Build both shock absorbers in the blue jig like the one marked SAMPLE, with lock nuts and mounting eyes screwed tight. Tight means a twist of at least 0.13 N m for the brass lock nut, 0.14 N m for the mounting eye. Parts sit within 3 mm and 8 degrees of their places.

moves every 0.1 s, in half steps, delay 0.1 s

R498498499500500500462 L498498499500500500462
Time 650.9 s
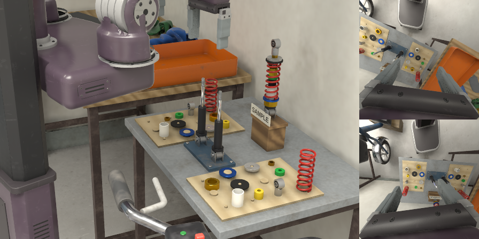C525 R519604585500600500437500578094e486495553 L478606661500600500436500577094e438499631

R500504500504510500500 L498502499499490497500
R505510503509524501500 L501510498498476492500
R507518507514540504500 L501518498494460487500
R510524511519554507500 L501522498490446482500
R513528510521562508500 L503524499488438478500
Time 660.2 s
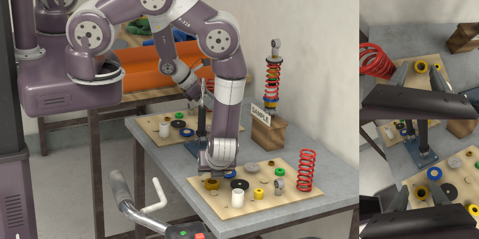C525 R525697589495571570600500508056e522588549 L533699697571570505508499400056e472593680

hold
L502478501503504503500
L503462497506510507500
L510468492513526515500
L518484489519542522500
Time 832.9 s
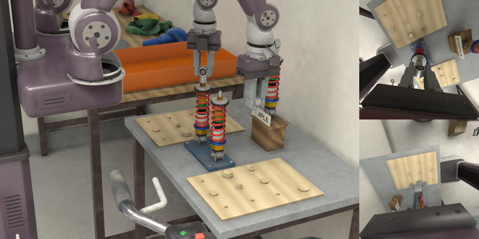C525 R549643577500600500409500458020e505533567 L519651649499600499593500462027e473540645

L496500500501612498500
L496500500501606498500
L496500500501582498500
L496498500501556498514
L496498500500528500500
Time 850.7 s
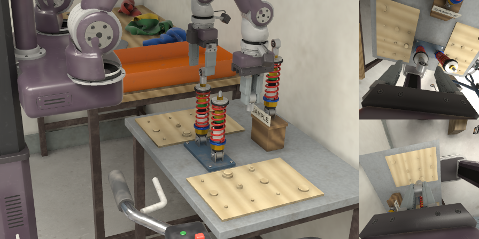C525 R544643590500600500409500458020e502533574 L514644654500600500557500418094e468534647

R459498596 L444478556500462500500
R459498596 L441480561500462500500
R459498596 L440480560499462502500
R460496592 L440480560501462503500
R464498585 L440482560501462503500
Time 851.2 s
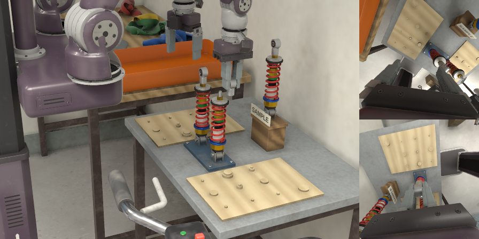C525 R534643615500600499409500458020e496534587 L499639669501600499582499442094e457527654

R470498566 L441482557502464501500
R478498543500500500500 L446482552502466501500
R490496522 L458486540501474503500
L470490528501482503500
L484494515
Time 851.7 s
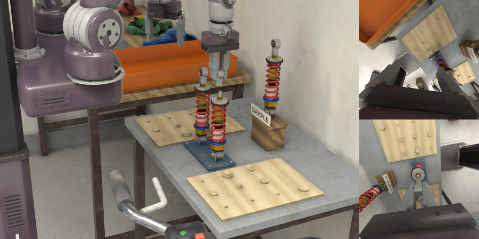C525 R530642626500600499409500458020e494536593 L488635681500600499594499465094e448524659

L494498504502498501500
hold
L499498497
hold
hold
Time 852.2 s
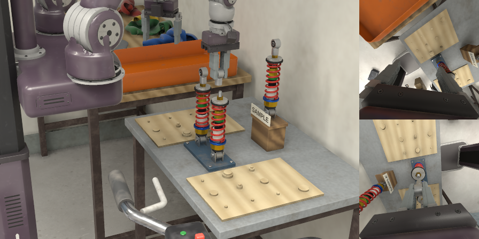C525 R530643626500600499409500458020e494536593 L486635682500600500594500467094e448523659

hold
hold
hold
R498500495 L500498496
hold
R499498497
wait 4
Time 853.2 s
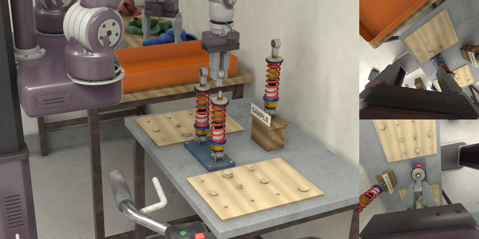C525 R530643625500600499409500458020e494536593 L487635682500600500594500467094e448523659

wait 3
R504504486
R508508477
R506510481
R502508490
R499508497501500498500
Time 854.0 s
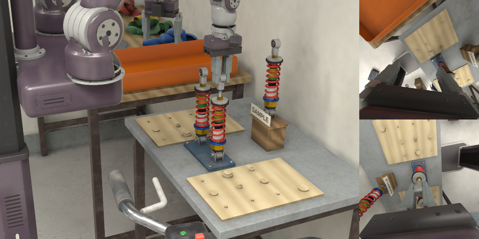C525 R532645622500600500409500458020e496537592 L487635682500600500594500467094e448523659

R498506499
R498508499
R499510497
R499510497
R499510497
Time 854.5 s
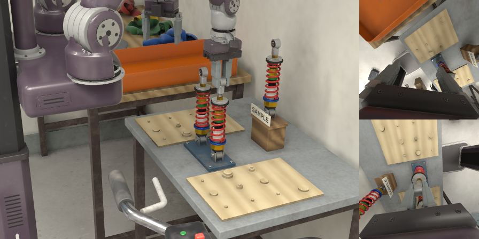C525 R532648622500600500409500458020e497539593 L487635682500600500594500467094e448523659

R499506497
R499502497500500500500
hold
hold
R499502497500548500500
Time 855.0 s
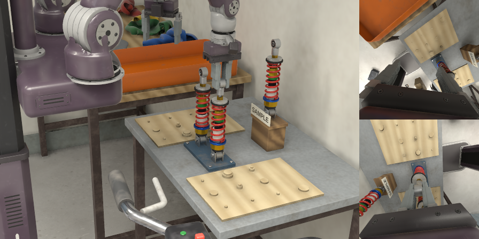C525 R532649622500600500408500462020e497539593 L487635682500600500594500467094e448524659

R499502497500596500500
R499502497500614500500
R499502497500616500500
R500502496500616500500
R500502496500616500500
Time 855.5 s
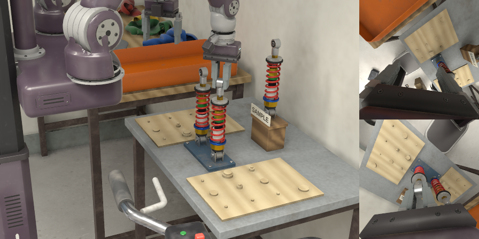C525 R532649622501600500415500552020e497539593 L487635682500600500594500467094e448524659

R500502496499616502500
R500502496499616502500
R499502497498614499500
R499502497498614499500
R499502497500616500500
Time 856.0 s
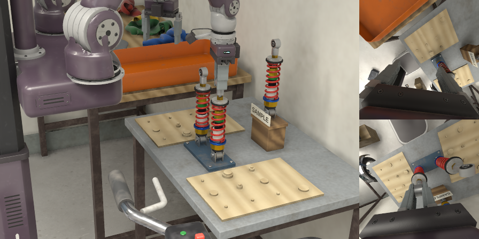C525 R532649622500600499504501600020e497539593 L487635682500600500594500467094e448524659

R499502497500616500500
R499502497500616500500
R499502497500612500500
R499502497500586500500
R499502497500556500521
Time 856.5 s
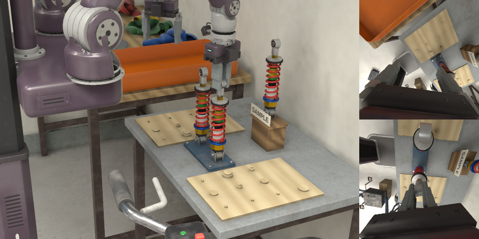C525 R532649622500600500585500553020e497539593 L487635682500600500594500467094e448524659

R499502497500528500500
R499500497500510500500
hold
hold
hold
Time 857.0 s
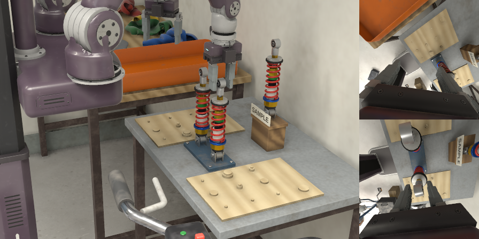C525 R532649622500600500591500541041e497539593 L487635682500600500594500467094e448523659

hold
R498500499500454500500
R498500499500408500500
R499498497500390500500
R499498497500390500500
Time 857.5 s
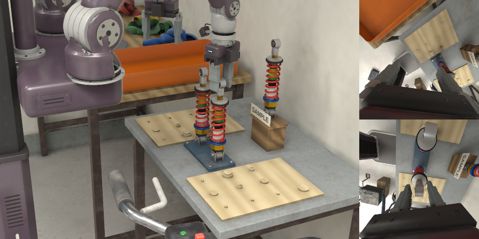C525 R532649622500600499557501582041e497540593 L487635682500600500594500467094e448523659

R499498497500388500500
R498498499502388501500
R498498499502390501500
R499498497500390500500
R499498497500388500500
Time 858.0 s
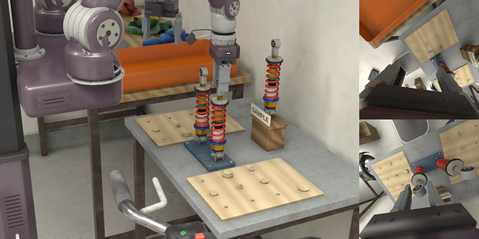C525 R532649622500600500459500591041e497539593 L487635682500600500594500467094e448523659

R498498499500388500500
R498498499500390500500
R498498499502388501500
R499498497502388501500
R499498497501390498500
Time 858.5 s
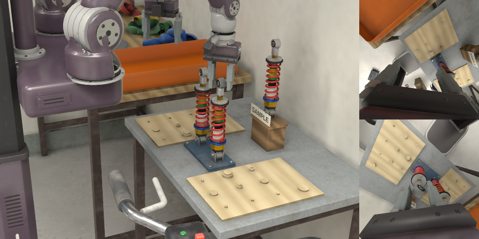C525 R532649622500600500401500511041e497539593 L487635682500600500594500467094e448523659

R499498497501388498500
R498498499500388500500
R498498499500388500500
R498498499500390500500
R499498497502388501500
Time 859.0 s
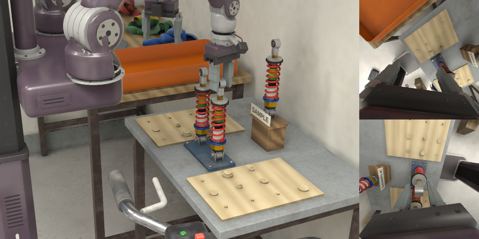C525 R532649622500600500440500420041e497539593 L487635682500600500594500467094e448523659

R499498497502390501500
R499498497501388498500
R498498499501392498500
R498498499502418501500
R498498499502446501460
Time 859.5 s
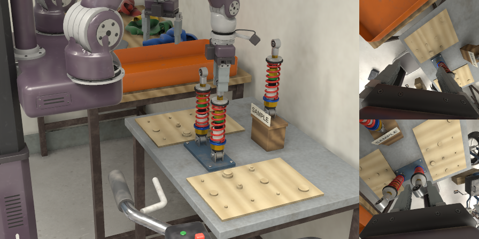C525 R531649622500600500530500405041e497539593 L487635682500600500594500467094e448523659

R499498497500474500500
hold
R499498497
hold
hold
R499498497500548500500
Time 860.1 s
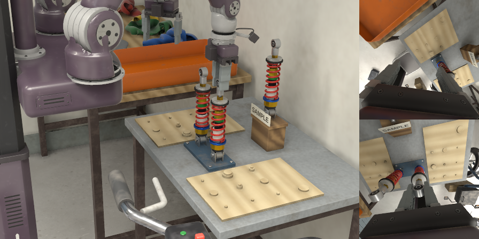C525 R531649622499600500537500407027e497539593 L487635682500600500594500467094e448523659

R499498497500596500500
R499498497498614499500
R499500497498616499500
R499500497498614499500
R499498497498616499500
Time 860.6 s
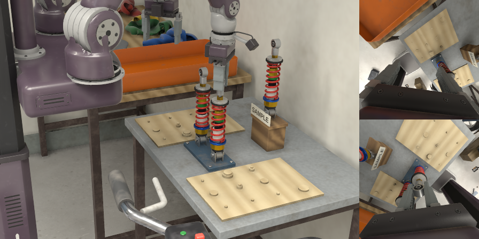C525 R532649623500600501447501415027e497539593 L487635682500600500594500467094e448523659

R500498496498616499500
R500498496499616502500
R500498496499616502500
R499498497497616501500
R499498497497618501500
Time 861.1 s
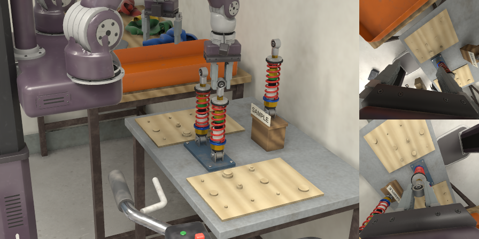C525 R532649622500600500402500518027e497539593 L487635682500600500594500467094e448523659

R499498497500616500500
R499500497500616500500
R499500497500616500500
R499500497500618500500
R499498497500616500500
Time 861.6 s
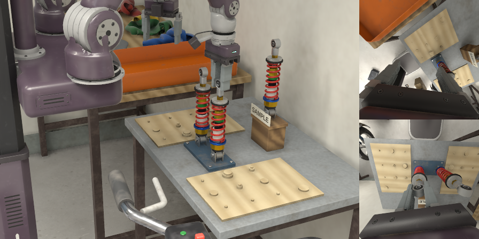C525 R532649622500600500459500591027e497539593 L487635682500600500594500467094e448523659

R497498497500616500500
R497498497500614500500
R497498497499616502500
R497498497499616502500
R499498497498616499500
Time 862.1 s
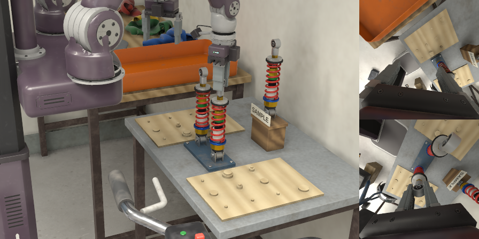C525 R532649622500600500561500579027e497539593 L487635682500600500594500467094e448523659

R499498497498616499500
R499498497500618500500
R499498497500616500500
R499498497500616500500
R499498497500612500500
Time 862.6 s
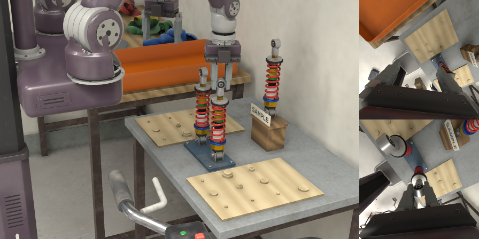C525 R532649622500600500599500484027e497539593 L487635682500600500594500467094e448523659

R499498497500586500500
R499498497500556500515
R499498497499528502514
hold
hold
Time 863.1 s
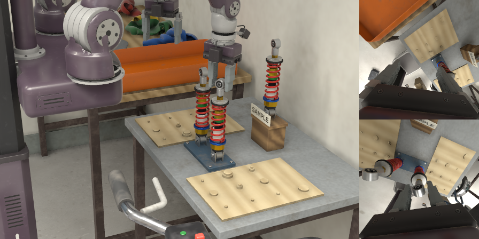C525 R532649622499600500581501441041e497540593 L487635682500600500594500467094e448523659

hold
hold
R498500499501454498500
R499500497501408498500
R499498497500388500500
R499498497500388500500
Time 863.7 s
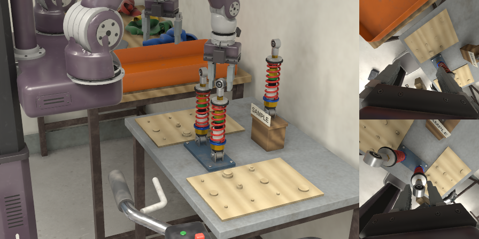C525 R532649622500600500600500491041e497540593 L487635682500600500594500467094e448523659

R498498499502388501500
R498498499502390501500
R498498499500390500500
R499498497500390500500
R499498497500388500500
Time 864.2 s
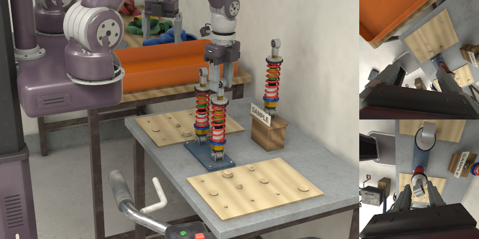C525 R532649622500600499559501581041e497540593 L487635682500600500594500467094e448523659

R499498497502388501500
R498498499502388501500
R498498499500390500500
R498498499500388500500
R499500497500388500500
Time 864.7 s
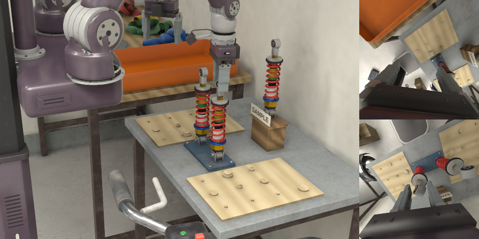C525 R532649622500600500451500587041e497540593 L487635682500600500594500467094e448523659

R499500497500388500500
R499498497500388500500
R498498499502388501500
R498498499502388501500
R499498497501390498500
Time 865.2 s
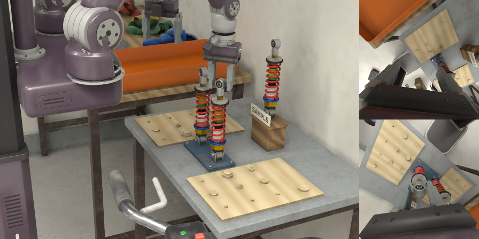C525 R532649622500600500401500512041e497540593 L487635682500600500594500467094e448523659

R499498497501390498500
R498498499500388500500
R498498499500392500500
R498498499500418500500
R499498497500446500460
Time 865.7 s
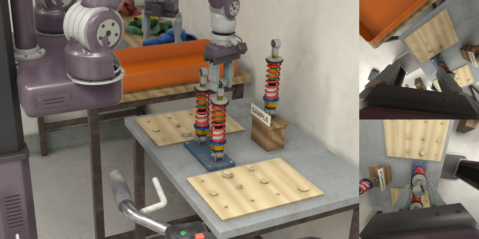C525 R532649622500600500432500427041e497540593 L487635682500600500594500467094e448523659

R499498497500474500500
hold
R496500498500500500500
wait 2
R496500498500546500500
R497500497500592500500
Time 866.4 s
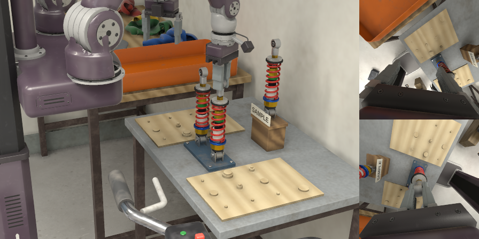C525 R532649622500600500438500421020e497539593 L487635682500600500594500467094e448523659

R499500497500610500500
R499500497500612500500
R499500497500612500500
R499500497500612500500
R499500497498612499500
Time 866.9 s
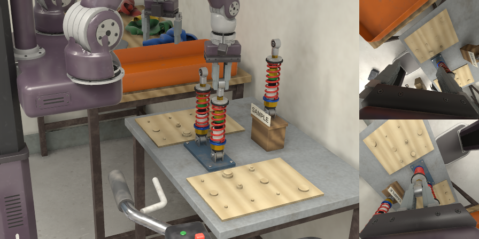C525 R532649622500600500401500511020e497539593 L487635682500600500594500467094e448523659

R499500497498610499500
R499500497500610500500
R499500497500612500500
R499500497498612499500
R499500497498612499500
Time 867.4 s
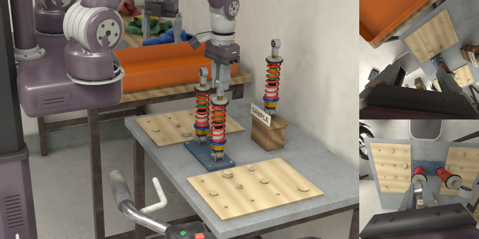C525 R531649622500600500458500591020e497540593 L487635682500600500594500467094e448523659

R499500497500610500500
R500500496500610500500
R500500496497610501500
R500500496497612501500
R500500496500612500500
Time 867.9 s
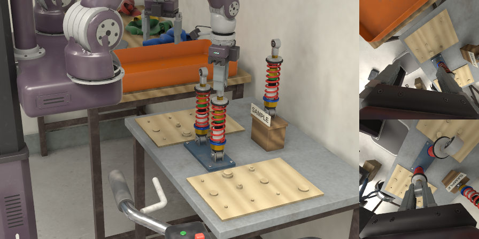C525 R531649623500600500556500583020e497540593 L487635682500600500594500467094e448523659

R500500496500610500500
R500500496498610499500
R500500496498612499500
R500500496498612499500
R498500495500606500500
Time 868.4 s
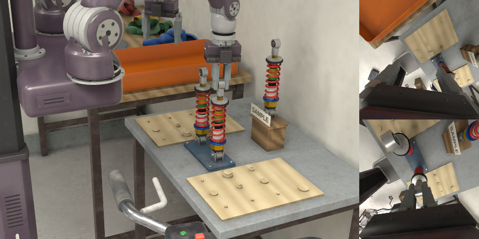C525 R532650623500600500599500483020e497540593 L487635682500600500594500467094e448523659

R498500495499582502500
R498500495497554501521
R498500495497528501500
hold
hold
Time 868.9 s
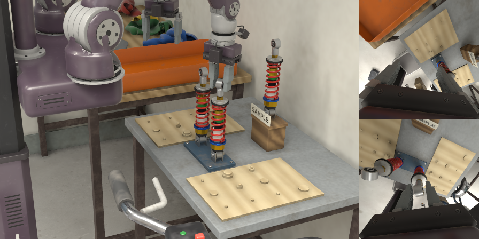C525 R532650622499600500582500442041e497540593 L487635682500600500594500467094e448523659

hold
hold
hold
R498498499503454499500
R498498499503408499500
R499498497500388500500
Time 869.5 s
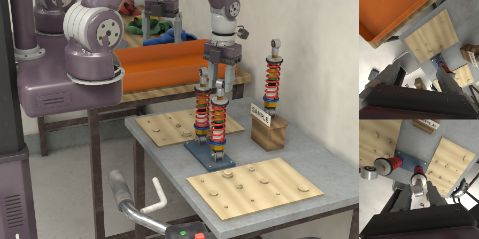C525 R532650622500600500593500462041e497540593 L487635682500600500594500467094e448523659

R499498497500390500500
R498498499500388500500
R498498499500388500500
R498498499502390501500
R499498497502390501500
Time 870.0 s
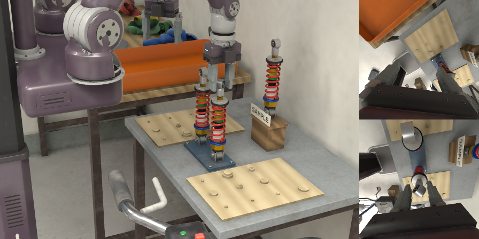C525 R532650622500600499579500561041e497540593 L487635682500600500594500467094e448523659

R499498497500390500500
R499498497500390500500
R498498499500390500500
R498498499500388500500
R499498497500388500500
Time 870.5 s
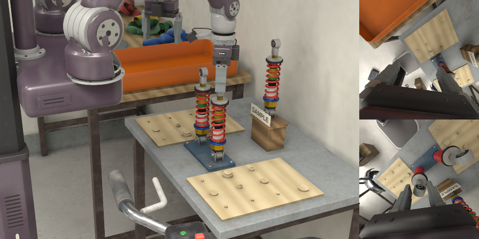C525 R532649622500600499489501599041e497540593 L487635682500600500594500467094e448523659

R499498497502390501500
R499498497502388501500
R498498499500386500500
R498498499500388500500
R498498499500390500500
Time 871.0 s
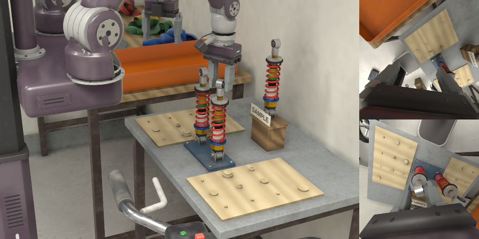C525 R532649622500600500409500541041e497540593 L487635682500600500594500467094e448523659

R499498497501390498500
R499498497501390498500
R499498497500388500500
R498498499500392500500
R498498499500418500500
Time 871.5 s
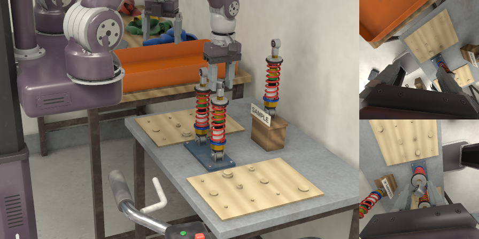C525 R532649622500600500418500443041e497540593 L487635682500600500594500467094e448523659

R498498499500446500460
R499498497502472501500
hold
R497498497500500500500
hold
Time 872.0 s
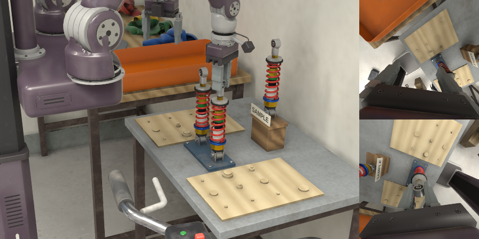C525 R532649622500600500443500418027e497539593 L487635682500600500594500467094e448523659

hold
R497498497500548500500
R499500497500594500500
R499500497500612500500
R499500497498610499500
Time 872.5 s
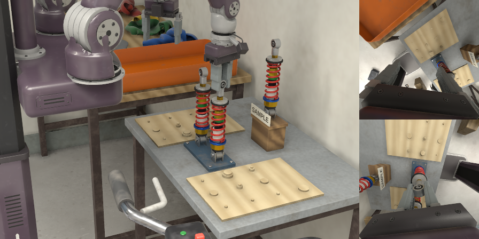C525 R532649622500600501413500450027e497539593 L487635682500600500594500467094e448523659

R499500497498612499500
R499500497500612500500
R499500497500612500500
R499500497500612500500
R499500497500612500500
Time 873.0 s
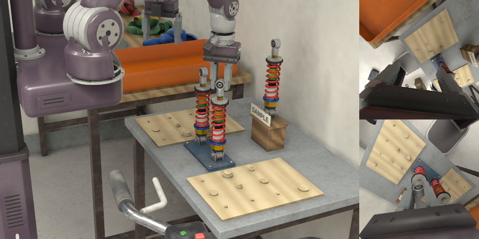C525 R531649622501600500413501549027e497540593 L487635682500600500594500467094e448523659

R499500497500612500500
R499500497500612500500
R499500497500612500500
R499500497500612500500
R499500497500612500500
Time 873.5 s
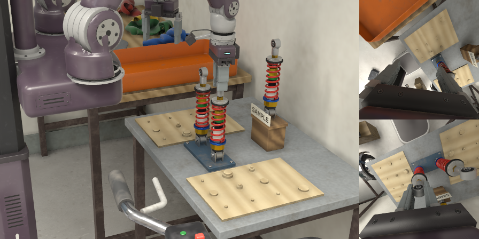C525 R531649622500600500498500600027e497540593 L487635682500600500594500467094e448523659

R500500496500612500500
R500500496500610500500
R500500496500612500500
R500500496500612500500
R500500496500612500500
